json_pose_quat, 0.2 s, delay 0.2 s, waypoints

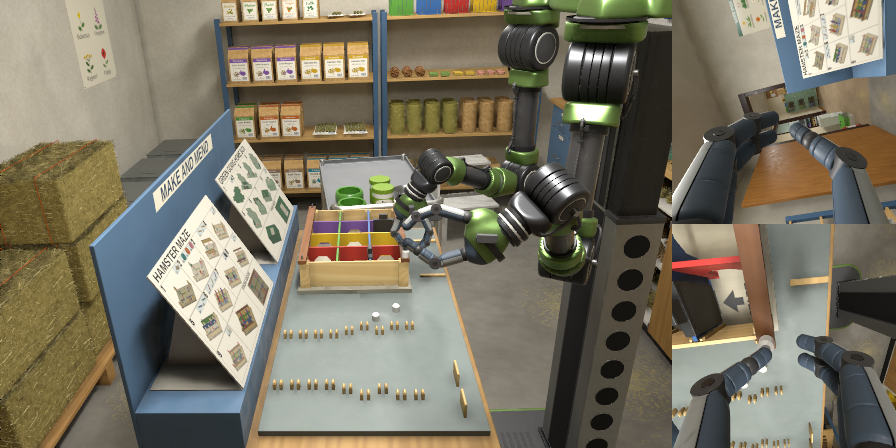R 400 -59 1022, -7 0 -100, -100 4 7, 27, tips 0 -22 144, 12 22 147, -12 22 147. L 477 510 1322, 99 -16 0, 5 33 -94, 12, tips 0 15 145, 12 -14 147, -12 -14 147. Base. Camera 581 1334 1710, 2 -91 -40, -100 -1 -4
{"right": {"position": [0.400, -0.059, 1.022], "rotation": [0.025, 0.694, -0.720, -0.025], "gripper": 0.027, "thumb": [0.000, -0.022, 0.144], "index": [0.012, 0.022, 0.147], "middle": [-0.012, 0.022, 0.147]}, "left": {"position": [0.477, 0.510, 1.322], "rotation": [0.542, -0.363, 0.608, -0.452], "gripper": 0.012, "thumb": [0.000, 0.015, 0.145], "index": [0.012, -0.014, 0.147], "middle": [-0.012, -0.014, 0.147]}, "base": [0.000, 0.000, 0.000]}

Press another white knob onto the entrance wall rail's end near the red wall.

{"right": {"position": [0.394, -0.059, 1.000], "rotation": [0.028, 0.694, -0.719, -0.028], "gripper": 0.030, "thumb": [0.000, -0.024, 0.147], "index": [0.012, 0.023, 0.147], "middle": [-0.012, 0.023, 0.147]}, "left": {"position": [0.478, 0.511, 1.322], "rotation": [0.541, -0.363, 0.609, -0.452], "thumb": [0.000, 0.014, 0.145]}, "base": [0.000, 0.001, 0.000]}
